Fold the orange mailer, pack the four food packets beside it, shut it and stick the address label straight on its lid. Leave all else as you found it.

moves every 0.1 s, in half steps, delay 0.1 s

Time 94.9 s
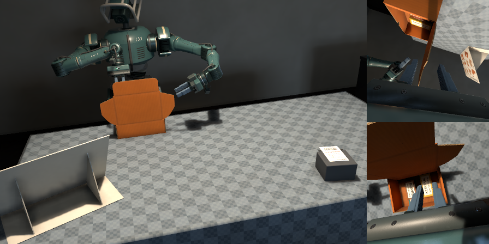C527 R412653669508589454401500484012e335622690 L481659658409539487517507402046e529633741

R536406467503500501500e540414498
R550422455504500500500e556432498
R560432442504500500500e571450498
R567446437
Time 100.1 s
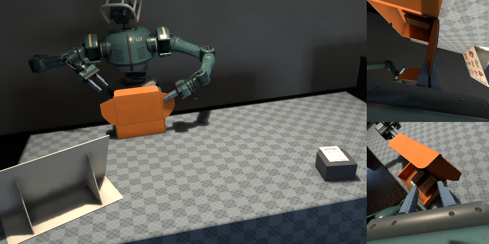C527 R389652665572566480463513408044e291631722 L465665656409539486516502401002e527636739

R479510457491466489500
R486514452491466489500
R489514453491466489500e529516466
R498516453491468489500e538516458
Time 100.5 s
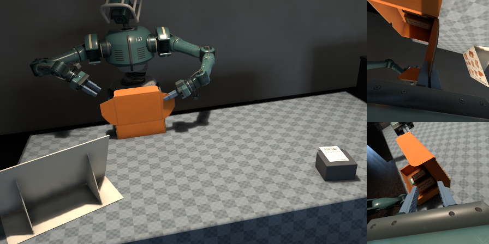C527 R385655655581558496488509401044e295635717 L465665656409539486516502401002e527636739

R503518451491468489500e551526450
R507518449491468489500e563526443
R508516453492470491500
R505510472493482494500
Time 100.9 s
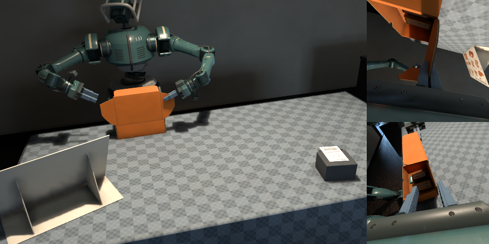C527 R386658646585551511511504401044e304639708 L465665656409539486516502401002e527636739

R502502490497494497500
hold
R500500500
R504504500
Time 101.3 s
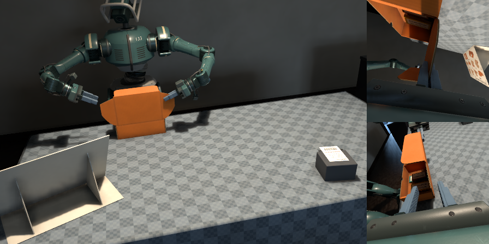C527 R387659643586550515516502401044e310640704 L465665656409539486516502401002e527636739

R535520500501498502500
R567536500500496500484
R569538503500498500500
R553530506500500500461
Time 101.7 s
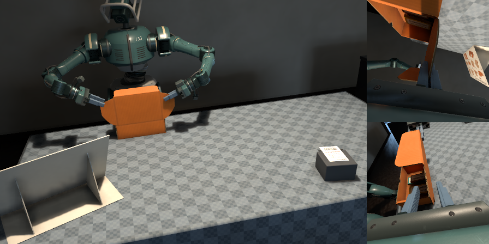C527 R398665644585550517518502402030e316644701 L465665656409539486516502401002e527636739

R529518507
R510506502
hold
hold
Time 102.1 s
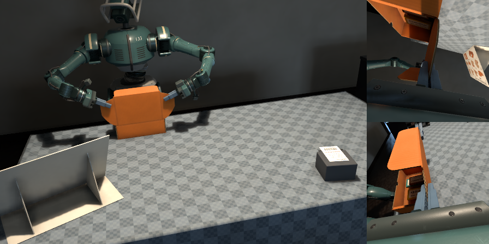C527 R402667645585550517518502402002e317645701 L465665656409539486516502401002e527636739

hold
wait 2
R499500498498506501500 L498500501500496500500
R499500503498528501500e455494528 L497500503499472498500
R499500507499552503500 L497500508501446497500
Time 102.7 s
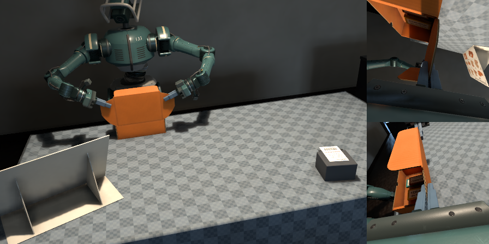C527 R402667644586550513514502401002e313645703 L465665656410539482520502402002e530636742

R501500513499564503500 L495500513501434497500
R503500512501564502500e438464544 L494500511501434497500
R501500508501550502500e464456522 L494500507502450499500
R502500506501532502500 L495498504502468499500
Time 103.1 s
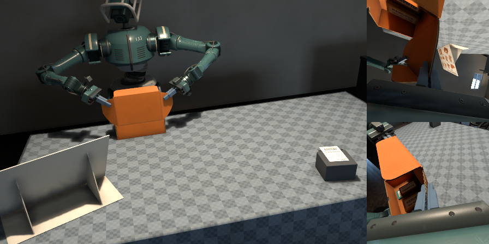C527 R402667647582550473468501405002e300639712 L464665658428539442563501422002e538629756

R503500501503522501500 L494500501502478499500
R503500501501520502500 L489498500502482499500
R503500501501520502500 L487498501503482501500
R505502502501518502500 L488498503503482501500
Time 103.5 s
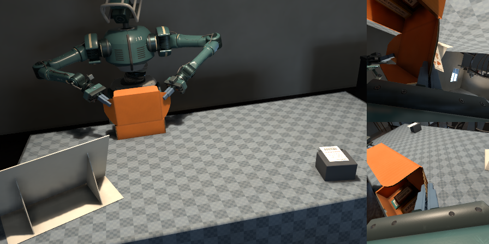C527 R401667647576550458451501413002e298636714 L464666659440540431576501435002e537614754

R508502503501518502500 L492498501503482501500e463410468
R510502502503522501500 L493496499500478500500e463438470
R512502502503528501500 L493496494500470500500e466458471
R511502500501532502500e521540489 L492496492500466500500e468472470
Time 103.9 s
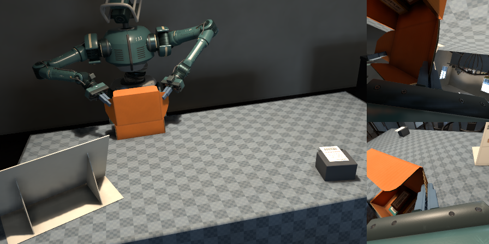C527 R402667648569551448439501421002e299637713 L463666659451540423585501447002e530600749

R510502498501534502500e529546486 L491498495500466500500e469482468
R509504496501542502500 L490496491498460501500e462490457
R513504495498556501500 L488496488496444500500e450512439
R513504495493564499500 L486500488491436499500e450546428
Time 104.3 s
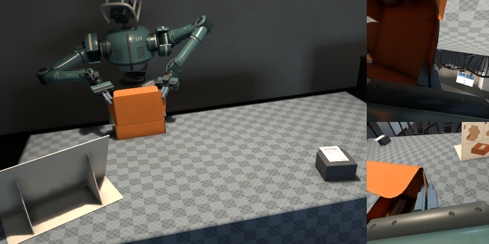C527 R404667647547551428416500446002e308648708 L463665658481540410598500479002e519595737

R511506500485562495500 L485502495483442501500e457580429
R508510508475548491500 L489506505474456500500e462592440
R503516518463532490500 L490512517467472499500e463588453
R497522523452516490500 L489518524460486498500e473590468
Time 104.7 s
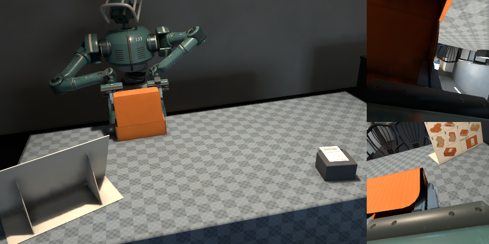C527 R405668648514536408401501485002e324660704 L461667659520525405598500521002e510613723

R494530527443506489500e500530522 L490526528456496495500e484604483
R494540527440502491500e495550539 L493534529456500495500e490610496
R494546527440500493500e502562547 L492540527458504494500e490606507
R494544522455500495500e507542532 L492534523469504494500e493580509
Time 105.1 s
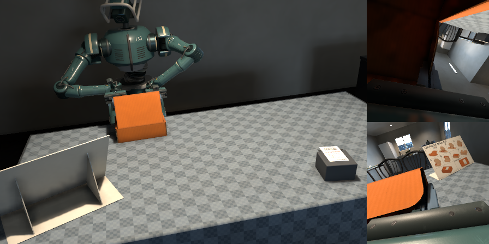C527 R405672654512500401401504488002e323667709 L459671664524494403597503524002e507631721

R499530507480500500500 L496520510
R501518497
L497504497507502501500
hold
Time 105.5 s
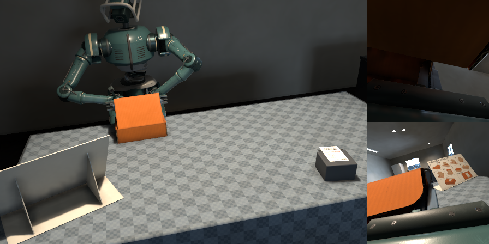C527 R404676658513478403401505486002e323672713 L459675667522476405597503522002e505642722

hold
R500516496503500503518
hold
hold
L497504499505502502500
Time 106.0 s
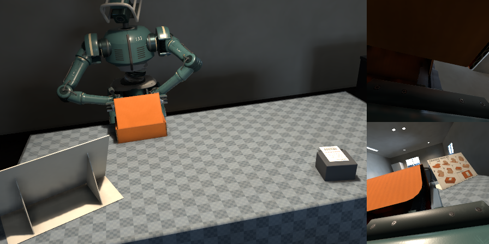C527 R404678657514479403401504485020e323672713 L459675667522477405597503522002e506641722

hold
hold
R499502503
R498502512
R495508535
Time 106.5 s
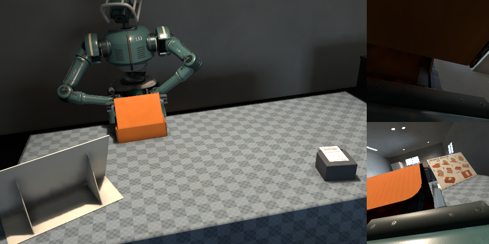C527 R404678658513479403401504486020e323672714 L459675667523478405597503522002e506641722

R492514562
R473510555515498505480
R445500519542494512500e425454512
R442480492557490513500e415430506
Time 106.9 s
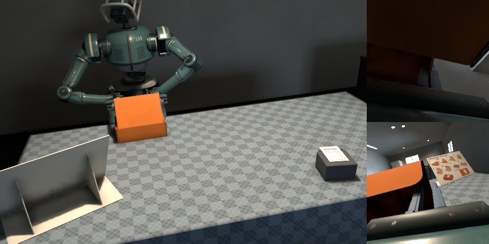C527 R401680668514484402401503485015e319674718 L459675667522478405597503522002e506641722

R465460484557490506500e439442504
R492448486552490500500e470458495
R502448484551490498500e487456479
R506452482552488500500e496452469
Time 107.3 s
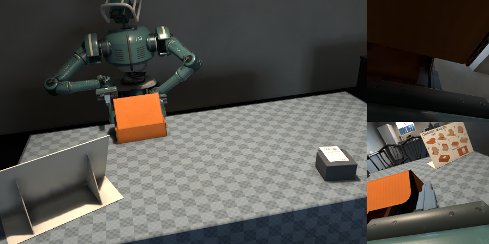C527 R393671665522530407403506478000e306659716 L458675667522478405598503522002e506641722

R513456479552488500500e510454461
R533476475560488498500
R555498472569486499500
R566516472571484498500
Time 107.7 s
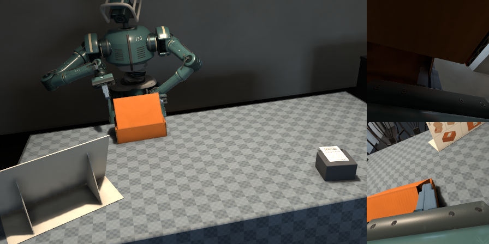C527 R398663659530566431405516474000e313650705 L458675667522478405598503522002e506641722

R568526476573484497500
R574536479573484497500
R581546485568482495500 L482504499504510505517
R566552502545486494500
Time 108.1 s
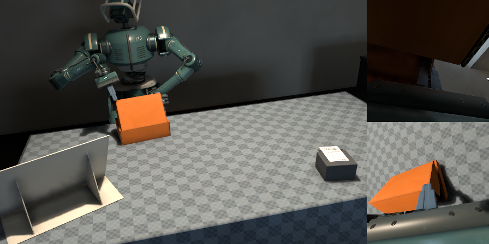C527 R409665653533591475407528477000e332646695 L462676668528477407596502529004e506642722

R545550520
R521530519504498494500 L475494502
L484500518e510510509
L482508545e516540523
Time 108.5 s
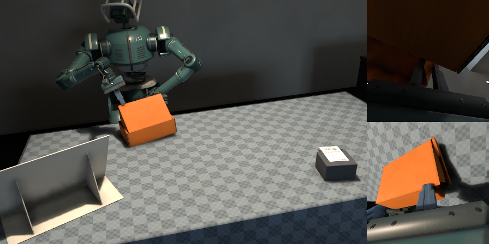C527 R415670655536593489408533477000e335648694 L459676669524479405597504524021e506644723

L485510563506506499490e527554538
L519500549529508501490e570506553
L550484525553512501492
L545452514561508505493
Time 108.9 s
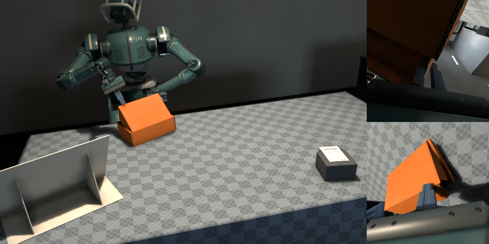C527 R417670656538592490409535477000e335648694 L460677679521494402598502520013e519644733

L515428515558504508494
L475432517555502511494
R492518497 L443454520554502514500
R495524504 L421482518553504517500e456462453
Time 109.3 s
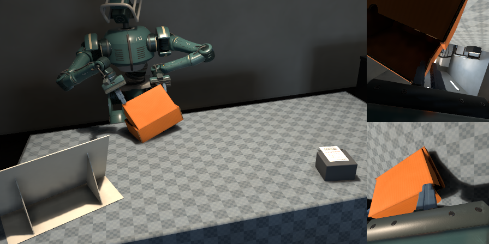C527 R416669655538592490409535477000e335648694 L461666682520536409598497520013e523629733

R503528516 L408506518553506517500e445476447
R509526520 L398524515546510515500
R510524518 L399530513533510512500
L398532511521510508500
